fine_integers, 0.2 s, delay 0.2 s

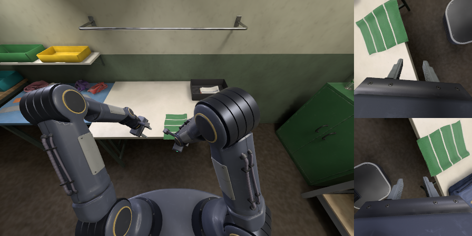R 421 -6 946, 35 11 -93, 88 -37 29, 49. L 503 189 946, 19 -31 -93, -88 38 -30, 49. Base. Head 0 49. Camera 51 2 1605, 66 0 -75, 0 -100 0
42123,-639,94587,24513,16964,5481,4906,50289,18885,94599,16541,-26028,5802,4905,0,0,0,-11,8513

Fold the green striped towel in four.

44552,-5909,92513,22190,19628,7816,5206,48706,14785,92519,18962,-25035,8115,5562,2,-11,4,12,8507
